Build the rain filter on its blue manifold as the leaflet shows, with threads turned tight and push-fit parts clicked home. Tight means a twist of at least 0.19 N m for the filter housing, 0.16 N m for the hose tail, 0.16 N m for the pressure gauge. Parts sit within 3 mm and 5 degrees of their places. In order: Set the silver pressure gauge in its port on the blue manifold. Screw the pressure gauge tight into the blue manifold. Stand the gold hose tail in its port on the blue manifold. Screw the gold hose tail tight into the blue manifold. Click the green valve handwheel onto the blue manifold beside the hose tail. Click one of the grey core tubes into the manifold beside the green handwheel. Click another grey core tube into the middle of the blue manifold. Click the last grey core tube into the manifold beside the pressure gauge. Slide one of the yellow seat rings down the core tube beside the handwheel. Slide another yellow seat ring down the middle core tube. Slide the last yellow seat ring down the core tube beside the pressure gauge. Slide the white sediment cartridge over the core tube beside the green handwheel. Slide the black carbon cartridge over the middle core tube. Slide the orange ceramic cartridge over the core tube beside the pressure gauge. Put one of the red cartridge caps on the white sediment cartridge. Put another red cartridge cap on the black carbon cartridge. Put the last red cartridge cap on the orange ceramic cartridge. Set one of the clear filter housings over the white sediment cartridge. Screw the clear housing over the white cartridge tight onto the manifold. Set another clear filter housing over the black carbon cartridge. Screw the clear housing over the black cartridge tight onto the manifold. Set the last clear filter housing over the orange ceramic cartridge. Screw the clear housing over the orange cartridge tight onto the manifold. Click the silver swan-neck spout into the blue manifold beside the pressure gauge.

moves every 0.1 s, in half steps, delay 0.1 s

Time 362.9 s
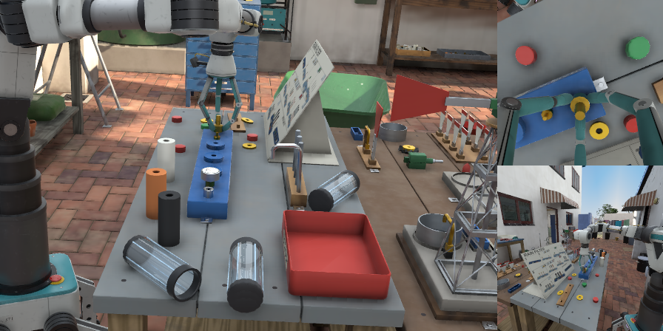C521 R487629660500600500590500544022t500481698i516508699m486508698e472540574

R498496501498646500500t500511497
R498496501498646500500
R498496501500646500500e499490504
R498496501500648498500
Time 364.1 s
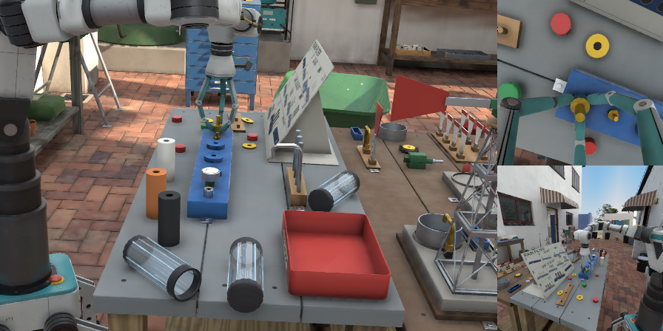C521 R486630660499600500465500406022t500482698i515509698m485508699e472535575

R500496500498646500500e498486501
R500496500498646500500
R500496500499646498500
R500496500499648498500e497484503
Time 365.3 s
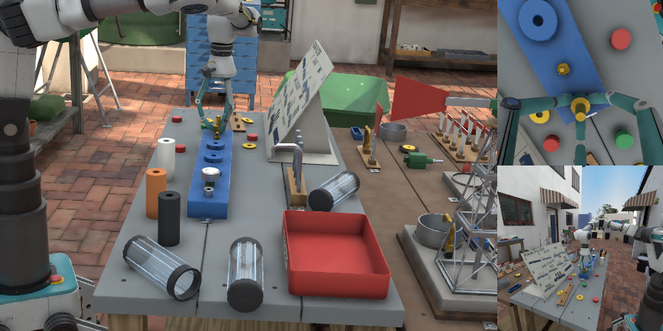C521 R486630661500600500461499592022t500483698i516509699m486509698e470527578

hold
Rt500515495m519485491
Rt500509498i485492495m512489495
hold
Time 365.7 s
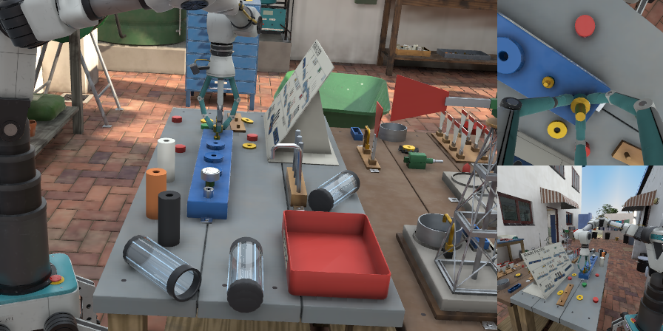C521 R486630661500600500495500600022t500483698i515509699m486509698e470526579

Rt500511497i482490493m515488494
Rt500506498i491495497m508494497
R498496500500498500500t500500499i499500500m501500500
Rt500499500i501500500m499500500
R498496500500496500500t500499500i501501500m498500500
R498496501500472500500t500498500i501501499m498500499
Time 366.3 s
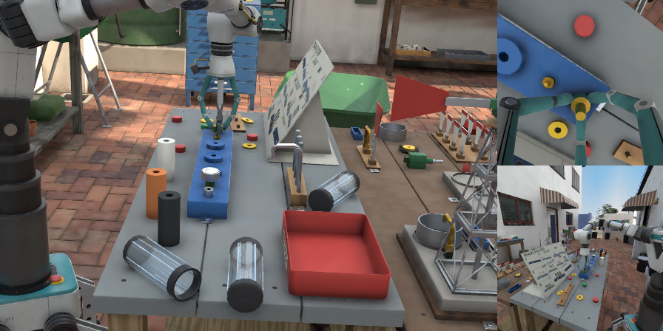C521 R486630660500600500495500600026t500481698i518510699m484510699e470526578

R498498501500430500500t500497500i501501500m498501500e501506494
R498498501500392500500i502501500m498501500
R498498501500368500500t500499500m498501500
R498498501500358500500t500499500i502501500m497502500
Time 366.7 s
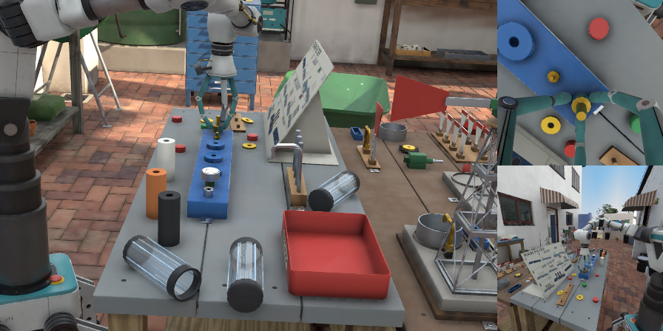C521 R487629660500600500459500591030t500478698i519511699m482511699e471527578

R498498501500354500500t500498501
R498498501500354500500i502501500m497501501e502518490
R496498501500354500500t500498501m498501501
R498498501500354500500
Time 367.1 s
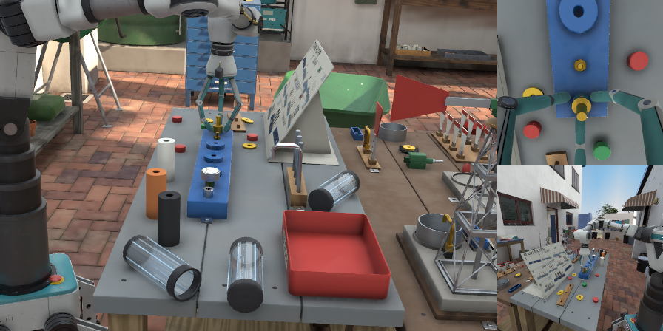C521 R487630660500600500407500536036t500476699i521513699m479512699e471530577

R498496501500354500500t500499500
R498496500500354500500e502516492
R498496501500354500500
R496498501500352500500
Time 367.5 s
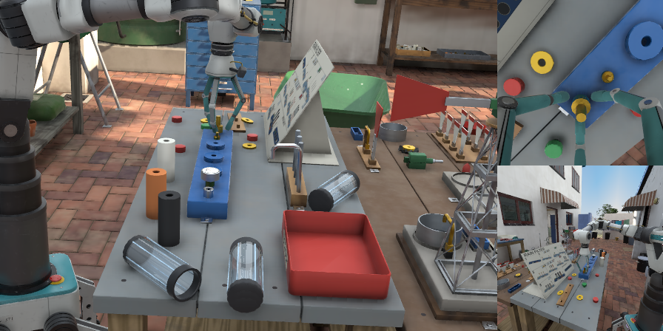C521 R487629660500600500409500458037t500475699i522513699m478513700e472533576

R496498501500352500500
R498498501502352500500e500514490
R498498500500354500500
R498498501500354500500
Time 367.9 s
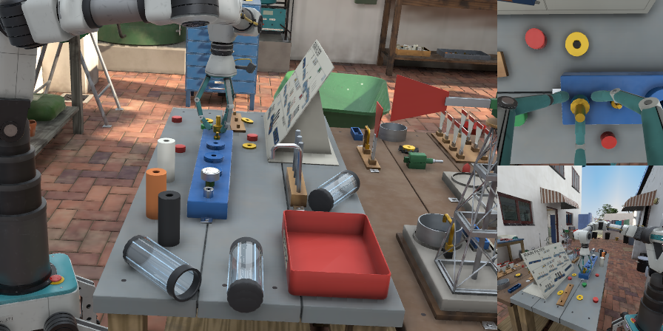C521 R486630660500600500467500406038t500475699i522513699m478513700e472535576

R498498501500354500500
R498498501500354500500e500514490
R498498501502354500500
R496498499500354500500
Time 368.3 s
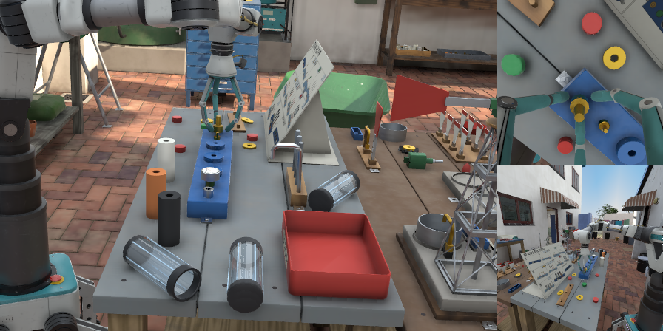C521 R487630661500600500544500410038t500475699i522513699m478513700e472537575

R498498500500354500500e500512492
R498496501500354500500
R498498501500352500500
R498498501500352500500e501512496
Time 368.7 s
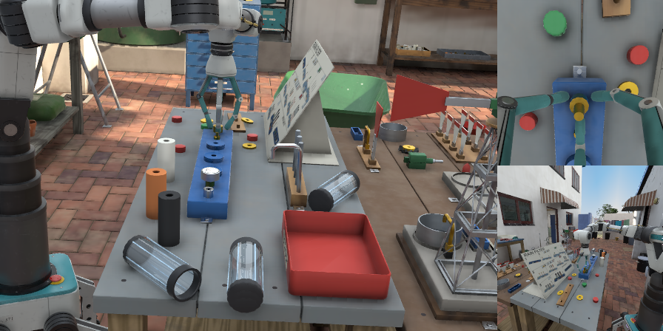C521 R487629660500600500595500468038t500475699i522513699m478513700e472539575

R498498501500352500500
R498496501500354500500
R498496501500354500500e500508498
R498498501500378500500
